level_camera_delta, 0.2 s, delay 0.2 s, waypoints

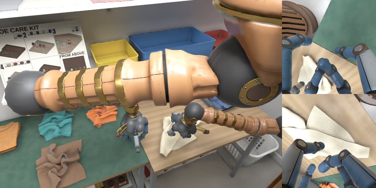R 220 820 660, -4 93 36, -93 9 -35, 40, tips 0 -30 179, -21 0 142, 0 30 179, -72 0 179. L -18 793 593, 10 100 -1, -99 9 -12, 27, tips 0 34 179, 72 0 179, 0 -13 179, 21 0 143. Base. Camera 920, 0 64 77, 100 -1 0

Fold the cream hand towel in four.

R522513512498500503499t500500500i500500501m500500500r500500500 L532518506495508501501t500500500i500500500m500500500r500500500 B500500500
